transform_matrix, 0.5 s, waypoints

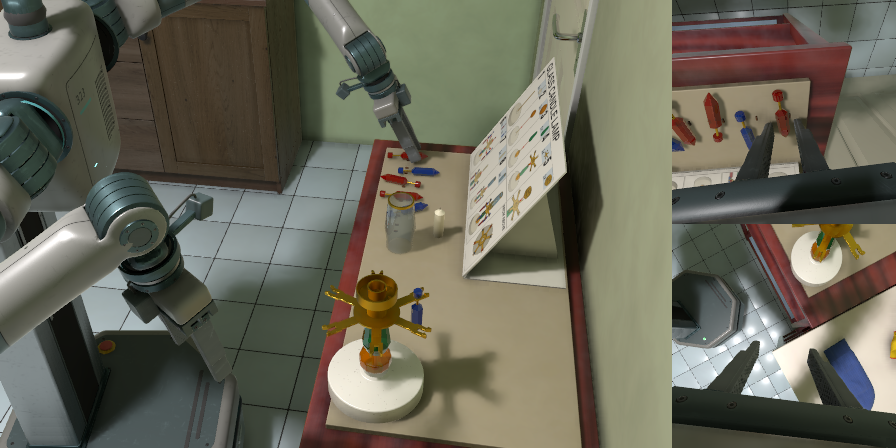R 387 -508 245, 14 15 -98, 71 -71 -1, 75. L 714 269 33, 42 -3 -91, 6 100 0, 32. Camera 592 -1168 988, -3 78 -63, 100 2 -2
right matrix: 0.692 0.708 0.141 0.387 0.692 -0.706 0.149 -0.508 0.205 -0.006 -0.979 0.245; gripper: 0.075
left matrix: -0.903 0.064 0.424 0.714 0.059 0.998 -0.025 0.269 -0.425 0.002 -0.905 0.033; gripper: 0.032

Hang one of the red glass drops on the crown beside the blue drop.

right matrix: 0.692 0.708 0.140 0.387 0.692 -0.706 0.149 -0.508 0.205 -0.006 -0.979 0.245
left gripper: 0.024
